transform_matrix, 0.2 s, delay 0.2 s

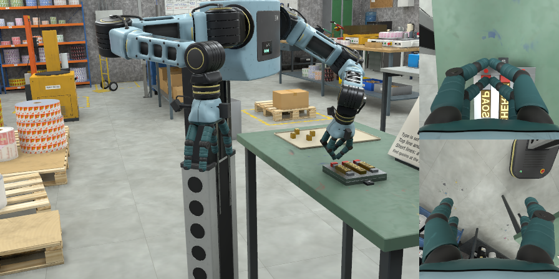R 151 -483 1070, 0 0 -100, 0 100 0, 112, tips 19 -66 131, 19 66 131, -19 66 131, -19 -66 131. L 290 124 925, -28 31 -91, 74 68 1, 0, tips 19 6 131, 19 -7 130, -19 -6 130, -19 7 130. Base. Camera 627 -1361 1369, -46 85 -25, 88 46 -4
right matrix: -1.000 0.000 -0.002 0.151 0.000 1.000 0.001 -0.483 0.002 0.001 -1.000 1.070; gripper: 0.112; thumb: 0.019 -0.066 0.131; index: 0.019 0.066 0.131; middle: -0.019 0.066 0.131; ring: -0.019 -0.066 0.131
left matrix: -0.615 0.738 -0.279 0.290 0.667 0.675 0.314 0.124 0.420 0.007 -0.907 0.925; gripper: 0.000; thumb: 0.019 0.006 0.131; index: 0.019 -0.007 0.130; middle: -0.019 -0.006 0.130; ring: -0.019 0.007 0.130
base: 0.000 0.000 0.000

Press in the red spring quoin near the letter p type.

right matrix: -1.000 0.000 -0.001 0.151 0.000 1.000 -0.001 -0.482 0.001 -0.001 -1.000 1.070
left matrix: -0.614 0.737 -0.281 0.285 0.668 0.675 0.313 0.121 0.420 0.005 -0.907 0.913; thumb: 0.019 0.004 0.130; index: 0.019 -0.004 0.129; middle: -0.019 -0.002 0.129; ring: -0.019 0.004 0.129
